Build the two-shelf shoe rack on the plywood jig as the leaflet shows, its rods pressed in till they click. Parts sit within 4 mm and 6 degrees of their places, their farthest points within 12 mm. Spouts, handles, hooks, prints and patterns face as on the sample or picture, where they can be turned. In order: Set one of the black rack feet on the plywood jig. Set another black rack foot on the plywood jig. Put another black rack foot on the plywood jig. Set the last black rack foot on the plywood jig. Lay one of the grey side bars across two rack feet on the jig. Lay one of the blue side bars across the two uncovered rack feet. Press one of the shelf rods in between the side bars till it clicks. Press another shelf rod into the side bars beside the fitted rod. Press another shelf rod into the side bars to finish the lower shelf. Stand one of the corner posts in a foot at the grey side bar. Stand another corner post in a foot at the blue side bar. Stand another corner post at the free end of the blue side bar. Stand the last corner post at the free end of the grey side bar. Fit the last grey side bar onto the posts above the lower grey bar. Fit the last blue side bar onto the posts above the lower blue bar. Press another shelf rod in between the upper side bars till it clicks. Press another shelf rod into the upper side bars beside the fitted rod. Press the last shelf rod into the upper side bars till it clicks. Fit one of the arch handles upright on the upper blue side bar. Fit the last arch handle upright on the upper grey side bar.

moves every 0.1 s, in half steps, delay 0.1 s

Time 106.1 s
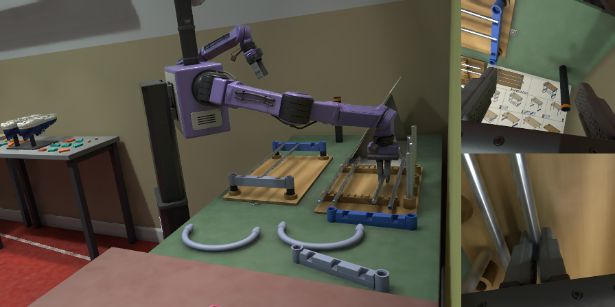C515 R615626575500600500411500545011e542549538 L534543729537592488531500595094e442521769

R403460538e460478443
R390458545e458482447
R387458550499498502500
R386458554
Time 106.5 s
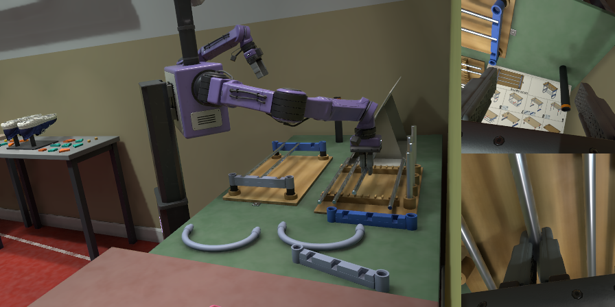C515 R600620581501600500411501545011e535545529 L534543729537592488531500595094e442521769

R388460561
R391460566499500502500
R395462573
R401468581
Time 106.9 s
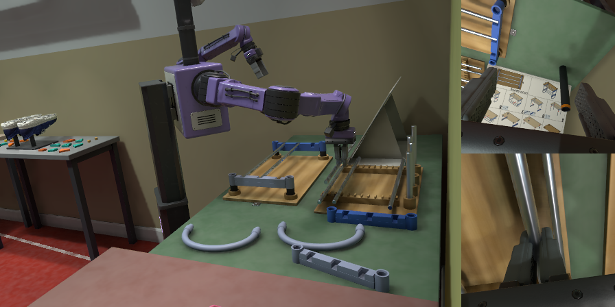C515 R581613591501600499410501544011e531542525 L534543729537592488531500595094e442521769

R407474589e521504520
R415486599e536514537
R422500603
R428514605
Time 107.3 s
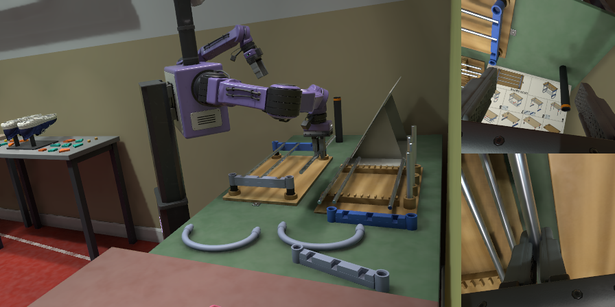C515 R568609604500600499411501545011e534542528 L534543729537592488531500595094e442521769

R431526599
R438530583
R448528562e529522547
R467518537e513522526
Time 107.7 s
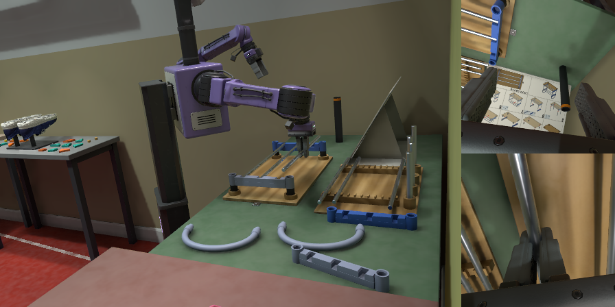C515 R556613620500600499411500545011e543545539 L534543729537592488531500595094e442521769

Re505512512
R495502505
hold
hold
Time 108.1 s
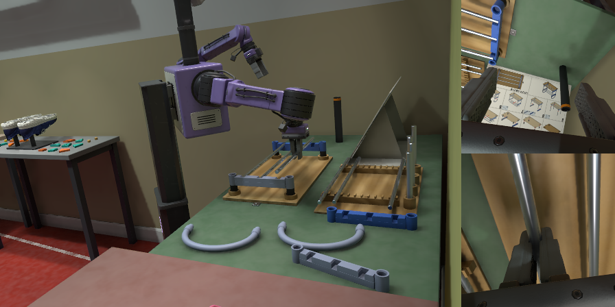C515 R552615625500600499410500545011e545548543 L534543729537592488531500595094e442521769

hold
R502512501502500499500
R502524501
R502532501
R499530502502500501500
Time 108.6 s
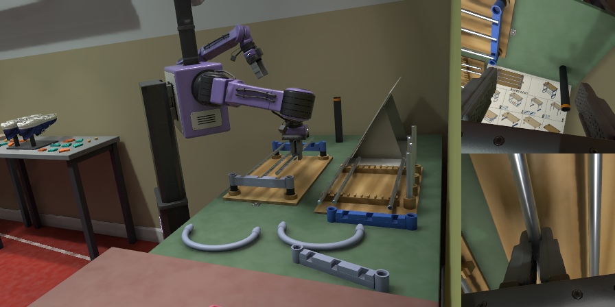C515 R552617625500600500410500545011e545548543 L534543729537592488531500595094e442521769

R500528500
R500528500
R500528500
R500526500
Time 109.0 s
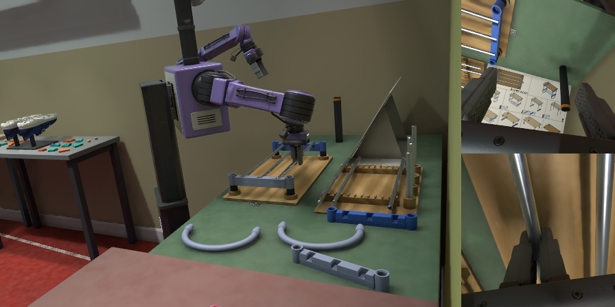C515 R552622625500600501410500544011e544551543 L534543729537592488531500595094e442521769

R500526500
R500532500e496520501
R500538500
R500540500
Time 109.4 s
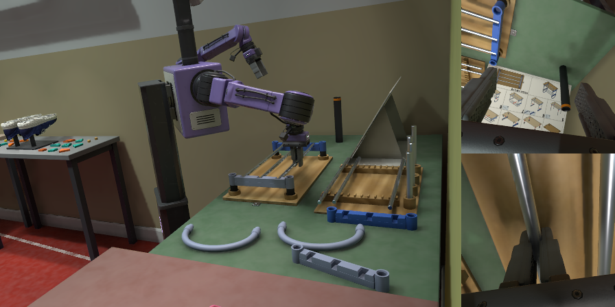C515 R552623626501600501410500544012e544551543 L533542729537592488531500595094e442521769

hold
hold
hold
R500520500499500502500
R500504500500500500500
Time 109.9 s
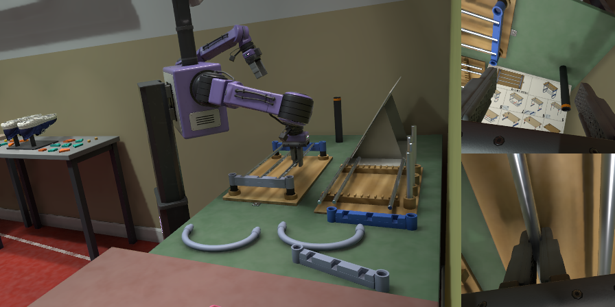C515 R552623626502600501410501544012e544552543 L533542729537592488531500595094e442521769

R500500500
R500500500500500500517
hold
hold
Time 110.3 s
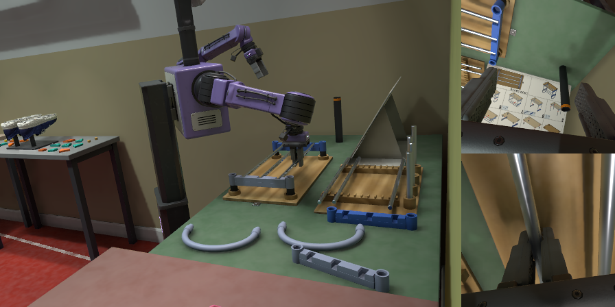C515 R552623626502600501410501544028e544551543 L534543729537592488531500595094e442521769

hold
R500496500
R500472500
R501448496e499480489
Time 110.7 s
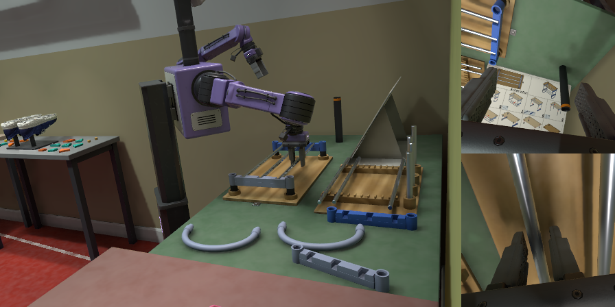C515 R552622626502600501410501544029e544551543 L534542729537592488531500595094e442521769

R509438482
R523444463500500500522
R543450435
R561450413
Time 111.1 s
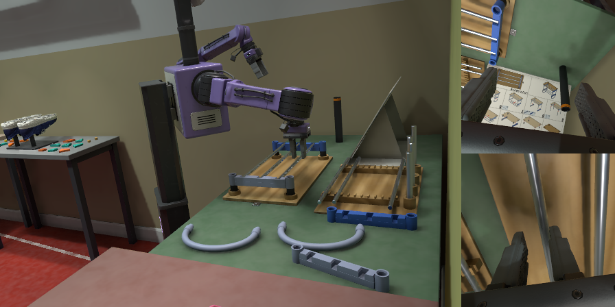C515 R555612621502600501410501545051e542545537 L533543729537592488531500595094e442521769

R572448397e443470426
R579448393
R583448394500500500500
R587450395
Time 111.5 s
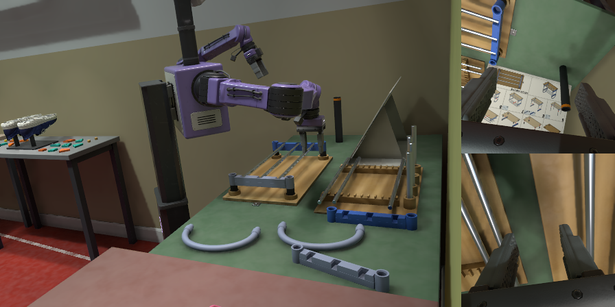C515 R566604605502600502410501545051e535541528 L534543729537592488531500595094e442521769

R589450396
R591452396
R593456397500500500500
R593458397
